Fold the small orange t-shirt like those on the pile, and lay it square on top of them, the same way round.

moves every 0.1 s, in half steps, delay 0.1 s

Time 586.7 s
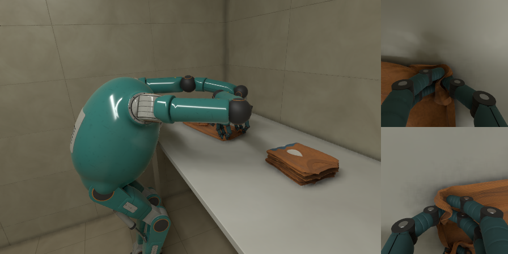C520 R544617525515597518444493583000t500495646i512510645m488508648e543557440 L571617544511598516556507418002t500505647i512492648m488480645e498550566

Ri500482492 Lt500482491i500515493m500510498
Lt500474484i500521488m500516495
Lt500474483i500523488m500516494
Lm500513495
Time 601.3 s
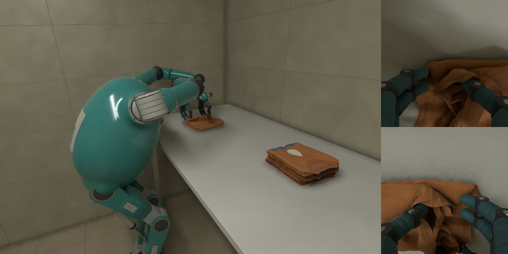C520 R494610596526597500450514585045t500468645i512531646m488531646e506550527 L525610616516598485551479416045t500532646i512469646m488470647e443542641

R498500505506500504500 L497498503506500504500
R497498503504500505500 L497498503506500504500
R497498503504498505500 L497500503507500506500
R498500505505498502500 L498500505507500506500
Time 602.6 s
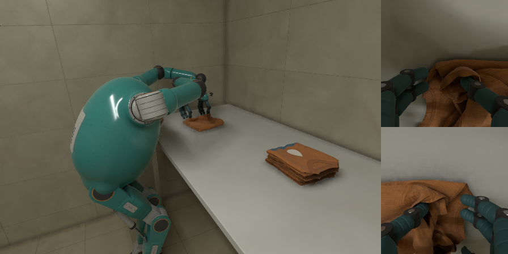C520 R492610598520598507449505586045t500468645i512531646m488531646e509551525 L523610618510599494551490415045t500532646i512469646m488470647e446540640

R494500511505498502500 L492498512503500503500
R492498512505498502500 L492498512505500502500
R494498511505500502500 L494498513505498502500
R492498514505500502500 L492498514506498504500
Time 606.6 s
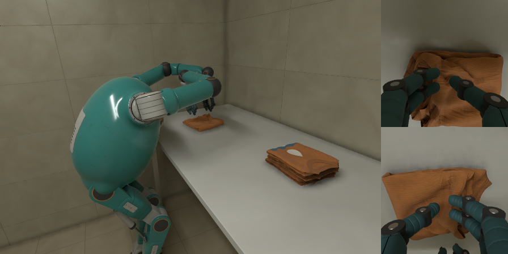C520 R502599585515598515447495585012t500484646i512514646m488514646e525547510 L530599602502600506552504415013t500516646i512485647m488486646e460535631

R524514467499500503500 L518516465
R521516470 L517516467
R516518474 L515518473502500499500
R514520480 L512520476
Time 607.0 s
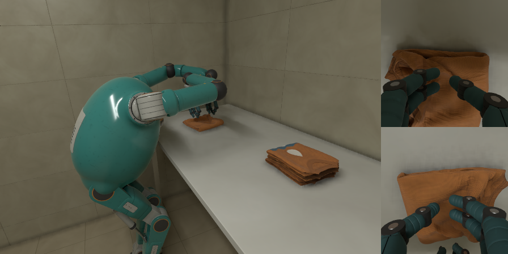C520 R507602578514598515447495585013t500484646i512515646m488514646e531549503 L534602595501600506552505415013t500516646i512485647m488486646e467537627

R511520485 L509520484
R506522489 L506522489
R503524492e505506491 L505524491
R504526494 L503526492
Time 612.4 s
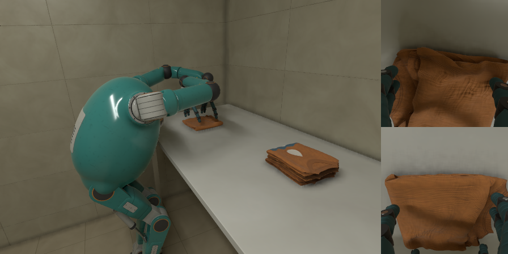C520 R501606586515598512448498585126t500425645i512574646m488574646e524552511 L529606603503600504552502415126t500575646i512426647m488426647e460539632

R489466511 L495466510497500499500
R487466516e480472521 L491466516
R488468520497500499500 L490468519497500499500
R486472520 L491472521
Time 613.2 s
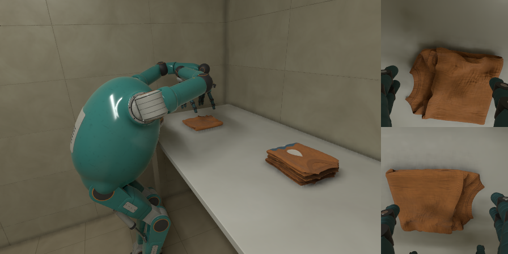C520 R496593593516598510448500585126t500425645i512574646m488574646e516543518 L526593610506600501552498415126t500575646i512426647m488426647e453534635

R499498503
L500500500
hold
R500502500498500501500t500504500i500495500m500495500 Lt500496500i500504500m500504500
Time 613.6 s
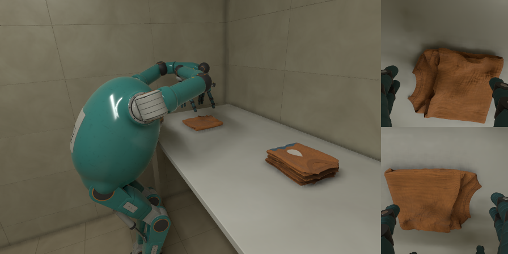C520 R496592594516598510448500585126t500425645i512574646m488574646e515542519 L526593611506600501552498415126t500575646i512426647m488426647e452534635

R498506505t500512500i500488500m500488500 L499506503498500501500t500488500i500512500m500512500
R494512511496502501500t500512500i500488500m500488500 L498512507496502501500
R491516514494502502500t500510500i500489500m500489500 L495516510t500490499i500510499m500511499
R491518516494502502500t500507500i500489500m500489500 L494518513497502499500t500493499i500511499m500511499
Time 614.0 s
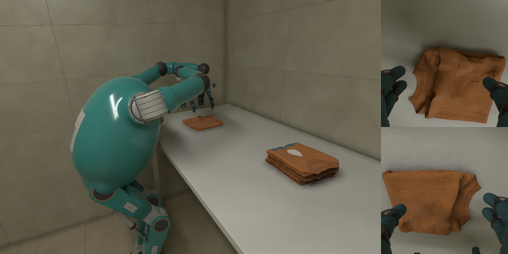C520 R495594595515599508449501586108t500437646i512562647m488562647e513543521 L525594612505600500551497414109t500564646i512437647m488438647e452534636

R490520519494504502500t500505500i500490500m500490500 L494522513496504500500t500494500i500511500m500511500e491506506
R490522519494504502500t500505500i500496500m500496500 L494522513496504500500t500494500i500505500m500505500e491506506
R488524520494504502500t500506500i500497500m500497500 L495522515496504500500t500494500i500504500m500504500e491506506
R488522520494504502500t500499500i500497500m500497500 L492522514496504500500t500501500i500503500m500503500
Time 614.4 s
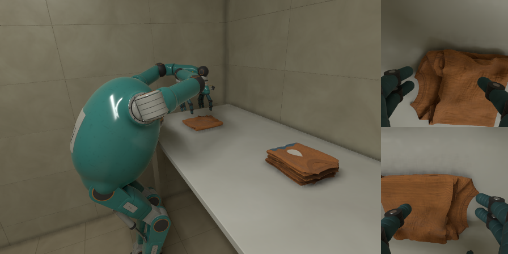C520 R493599599514599503451504587092t500443646i512553647m488553647e507545526 L524599615505600497549495413092t500556646i512447647m488448647e450536637

R490522519494504502500t500508501i500489500m500489500 L494522513496504500500t500493501i500511500m500511500
R492520518494504500500t500503500i500499500m500499500 L494520513496504501500t500497500i500501500m500501500
R491518516496502500500t500510500i500494500m500494500 L495516510496502501500t500493500i500504500m500504500
R492514512496502501500t500499499i500505500m500504500 L497512508t500500499i500496500m500495500
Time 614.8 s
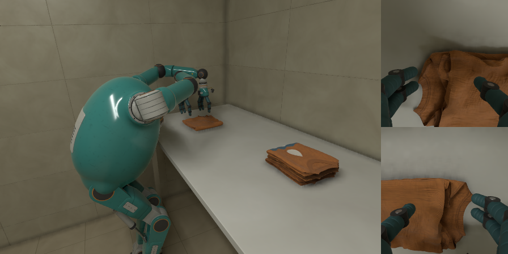C520 R491603603513599498454508588081t500449646i512547647m488547647e498548531 L523603617504600493547492412081t500551646i512453647m488454647e448538638

R496508506t500498499 L500508504
L501502502500502500500
hold
hold
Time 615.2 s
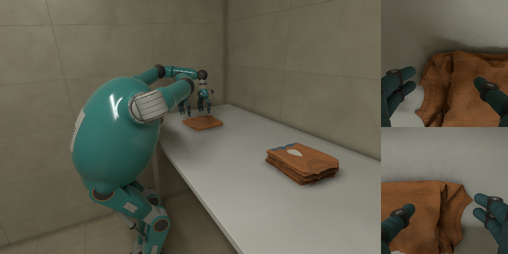C520 R490605604512599497454509588085t500448646i512551647m488550647e494549533 L523605618504600493546491412084t500552645i512450647m488450647e447539639

hold
R501504502502500499500t500497500i500503500m500503500 L500504500t500501500i500498500m500499500
R499508503 L500508500
R497512503502500499500t500498500 L501512502i500499500
R495514504504500499500 L499514503
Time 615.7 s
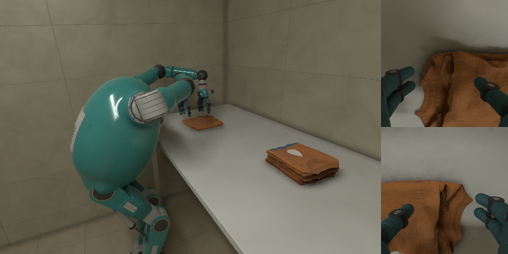C520 R490605605512599498454508588089t500446645i512553647m488552647e494549532 L523605618504600493546491412086t500552645i512449647m488449647e447539639

R497514503 L499516503
R499516503504500499500 L500516500
R499518503 L500516500
R500518500501500497500 L500516500
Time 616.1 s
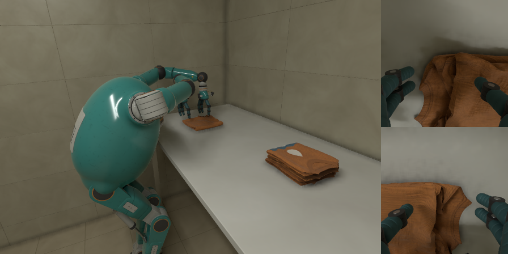C520 R489609606513599500454506589090t500446645i512553647m488553647e495551532 L523609619504600493546492412086t500552645i512449647m488449647e448540639

R498518501 L500516500
R498516501 L500516500
R500516500 L500516500
R500516500 L500514500
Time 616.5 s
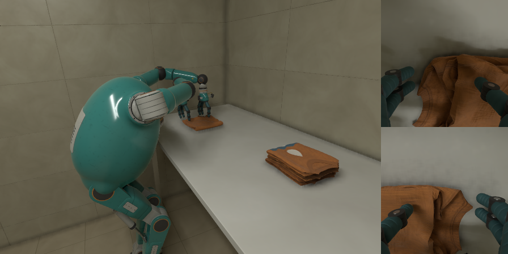C520 R489613606514599500454506589090t500446645i512554647m488553647e495553532 L523612619504600493546492412086t500552645i512449647m488449647e448542639

R500512500 L500512500
R500510500 L500510500
hold
L500502500
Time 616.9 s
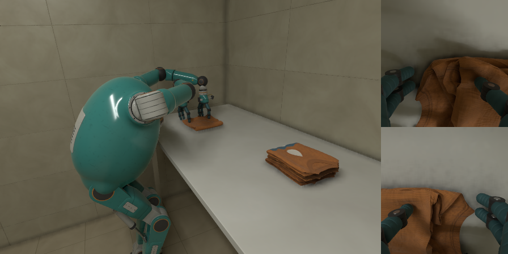C520 R489615606514599500454506589090t500446645i512554647m488553647e495555532 L523615619504600493546491412086t500552645i512449647m488449647e448543639

hold
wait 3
R500504500 L500504500
R502506499 L500508500
R502508499 L500510500
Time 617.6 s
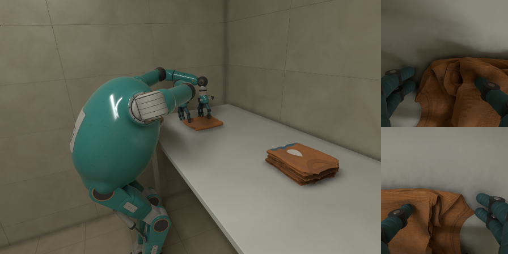C520 R489616606514599500454506589090t500446645i512554647m488553647e495555532 L523616619504600493546491412086t500552645i512449647m488449647e448543639

R502506499 L502508499
R500508500 L502508499
L500510500
L500508500500500500500
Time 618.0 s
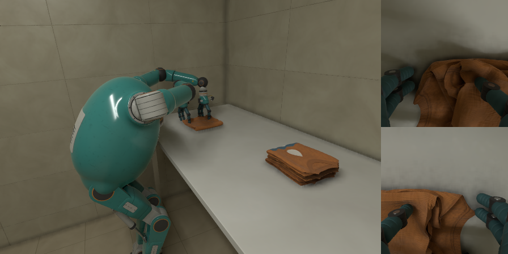C520 R489617606514599501454506589090t500446645i512554647m488553647e495556532 L523616618504600493546492412087t500553645i512448646m488448646e449544639

hold
Lt500500501
L500508500
hold
Lm500501501
hold
Li500502501
R500508500
Rt500499500 Lm500502501
Lt500500499
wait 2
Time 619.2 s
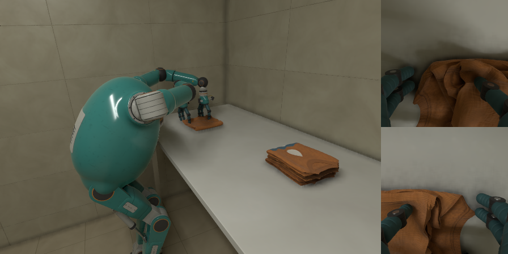C520 R489617606514599501454505589091t500445645i512553646m488553647e496556532 L523616618504600494546493412087t500552645i512449647m488448647e449544639

Lm500502500
hold
Li500502500
Rt500501500i500501500
Lt500501500m500502500
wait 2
Rt500504501i500496501m500498500 Lt500497500i500504500m500505500
R502506499t500505500i500494500m500496499 Lt500495500i500505500m500506500
R503506497497500499500m500496500 L501508497497500499500
R504506494m500495500 L503508497i500506500m500506500
R504506494497500497500t500503500i500493501m500495500 L502508495496500500500t500497500m500506500
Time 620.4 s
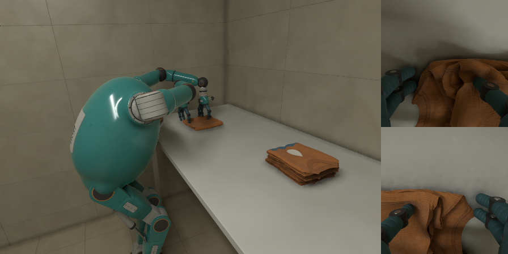C520 R489617605514599501454505589085t500449645i512552646m488550646e496556532 L523617618504600494546493412082t500550645i512450646m488451646e449544639

Ri500493501m500495500 L502508495i500506501
R504506494t500497500m500495500 L502508495497500497500t500502501i500506501m500506501
R506508493497500497500m500495500 L502508495m500506501
R506508493m500495500 L502508495496500500500i500506500m500505500
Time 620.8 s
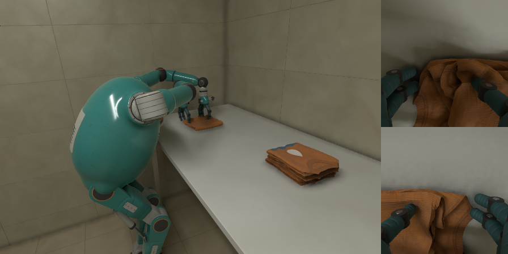C520 R490617605515599501454506589080t500450645i512550646m488544647e497556531 L523616617505600493546491412077t500548645i512451646m488457646e449544639

R504506494495502498500m500495500 L502508495i500505500m500505500
R506506493m500495500 L502508495496500500500i500505500m500505500
R505508491497500497500i500498501m500495500 L504508494i500506501m500505501
R505506491497500497500m500495500 L503508492495500498500
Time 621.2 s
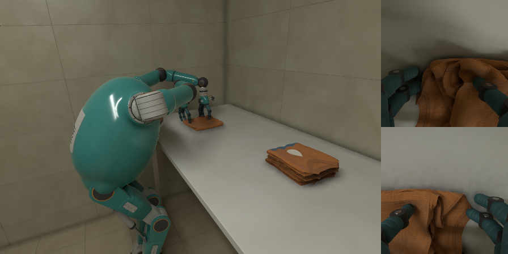C520 R490617604515599499455507589080t500448645i512550646m488539647e497556531 L524616617505600492547490412075t500550646i512455646m488461646e449544639

R504506494495500498500i500498501m500495500 Lm500505500
R504508494i500498500m500495500 L502508495i500505500m500505500
R504508494494500496500i500498500m500495500 L502508493i500505500m500505500
R505506491i500498501m500495500 L503506492495502498500m500505500
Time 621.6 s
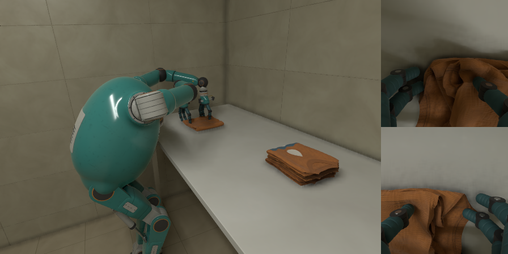C520 R491617603516599499455508589079t500447645i512553646m488533647e498556531 L524616616506599491547489412072t500550646i512457646m488465647e449544639

Rm500495500 Li500505501m500505500
R504506494i500496501m500495500 L502506495i500505501m500505500
R505508491495500498500i500497501m500495500 L504508494m500505500
R505506491494500496500i500497501m500495500 L504508494496500500500i500505500m500505500
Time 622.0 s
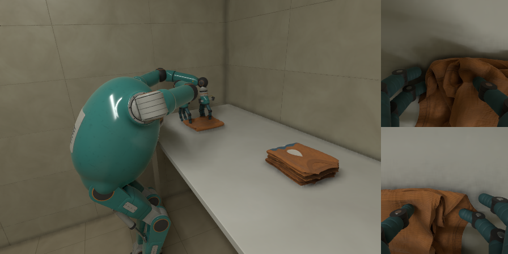C520 R491616602516599498455509589078t500447645i512556646m488528647e498556531 L525616615507599490546488412068t500550646i512459646m488470647e449544639

R505506491m500495500 L502508495i500505500m500505500
Ri500496501m500495500 L502508495m500505500
R505508491i500496501m500495500 L502506493495500498500i500505501m500505500
R505506491494500496500m500495500 L503506492m500505500
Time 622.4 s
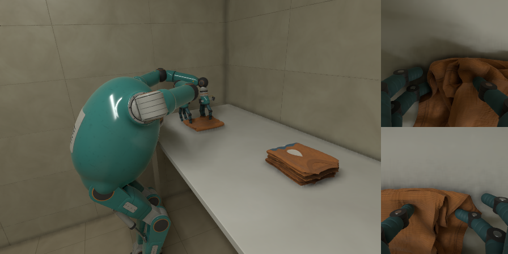C520 R492616601517598497455511589077t500447645i512560645m488522647e499555530 L525616614507599489546487412065t500550646i512461646m488476647e450545639

R503506492i500495502m500495500 L502508495i500505501m500505500
R504506494i500495502m500495500 L502508495m500505500
R504508494495500498500m500495500 L502508495497502499500i500505501m500505500
R503508492494500496500i500495502m500495500 L503508492496502500500m500506500
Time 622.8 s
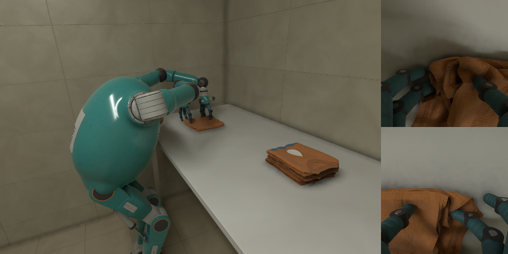C520 R492616600518598496455512589075t500447645i512563645m488516647e500555530 L526616613508599488546485413060t500550646i512464646m488481647e449545639

R503506492i500495502m500495500 L502508495496500500500i500505500m500506500
R503506492i500495502m500495500 L502508495i500505500m500506500
R504508494i500495502m500495500 Li500505500m500506500
Ri500495502m500494500 Li500504501m500506500
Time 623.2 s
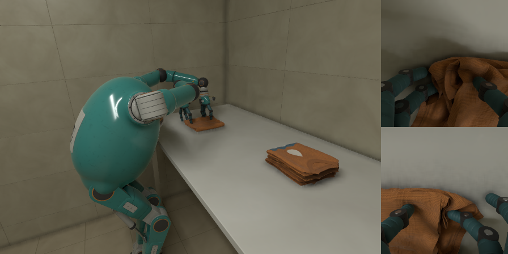C520 R492616599519598495456513589074t500447645i512566645m488511647e500555530 L526616613509599487546484413055t500550646i512468646m488487647e450545639

R503506497i500495502m500494500 Li500504501m500506500
Rm500494500 Li500504501m500506500
Ri500495502m500494500 L499508498i500505500m500506499
Rt500509500i500492502m500497498 Li500505500m500506499
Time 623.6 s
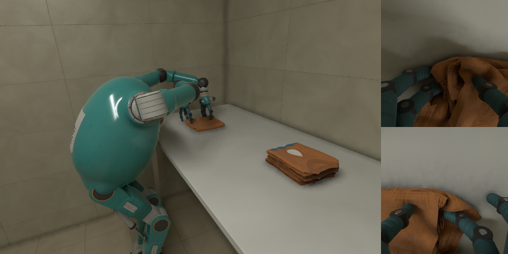C520 R493616599519598495456513589072t500447645i512567645m488505647e501555529 L526616612509599486546484413050t500550646i512473646m488494647e450545639

R501506497t500520499i500483503m500491494 Li500505500
Rt500529497i500474504m500485491 L501508497
Rt500528495i500470503m500483491 Li500504501
Rt500522494i500471500m500486494 Li500503501
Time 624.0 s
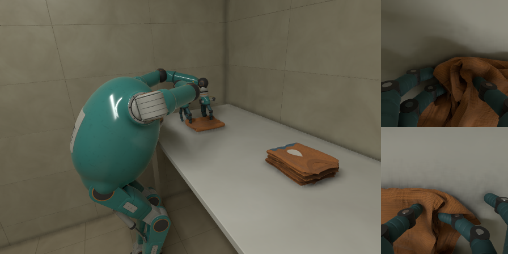C520 R493616599519598495456513589046t500465645i512561646m488495642e501555530 L526617612509599486546484413045t500550646i512478646m488499647e450545639

Rt500517495i500475498m500492497 Li500503501
Rt500518494i500481497 Li500504501
Rt500520493i500487497m500491495
Rt500520493i500491498 Li500504501
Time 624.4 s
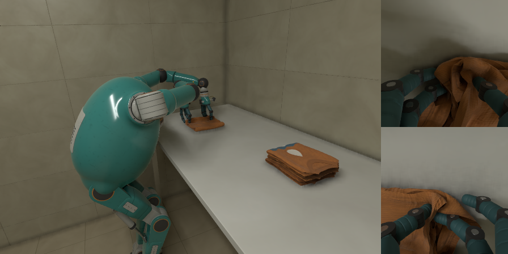C520 R493616598519598494456514588017t500476643i512530646m488492642e500555530 L526617612509599486546484413042t500550646i512483646m488499647e450545639

Rt500515495i500499500m500493496 Li500504500
Rt500509498i500506502m500497499 Li500504500
Rt500506499i500509502m500498500 Li500504500
Li500504500
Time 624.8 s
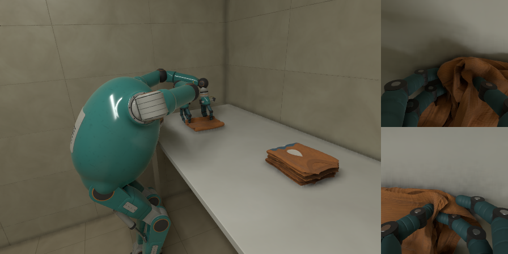C520 R493616598520598494456515588014t500479644i512525645m488494643e500555530 L526617612509599486546483413040t500550646i512488646m488499646e450546639

Ri500503500 Li500504501
Li500504501
Li500504501
Li500504500
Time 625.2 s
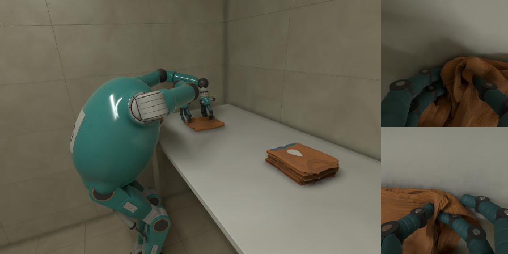C520 R493616598520598493456515588017t500479644i512531646m488495644e500555530 L526617612509599486546483413037t500550646i512493646m488499646e450546639

Li500505500
Lt500495500i500502499m500502499
Lt500484499i500508496m500510496
L500502500t500473496i500514492m500516491
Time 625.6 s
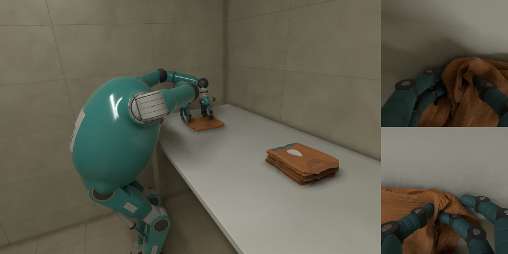C520 R493616598520598494456515588017t500479644i512531646m488495644e500555530 L526617612509599486546483413034t500550646i512498646m488499646e450546639

Lt500472495i500517491m500518490
Lt500476494i500515493m500512493
L499502503500500500500t500479495
hold
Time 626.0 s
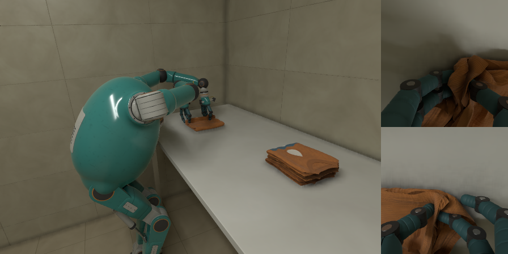C520 R493616598520598494456515588017t500479644i512531646m488496644e500555530 L526617612509599485546483413007t500533644i512508641m488509642e450546639

Lt500479494
hold
L501504502
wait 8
R500504500
hold
Rt500507497m500495497
Rt500510496i500497499m500493496
Rt500512495i500495499m500491495
Rt500514494i500493499m500489494
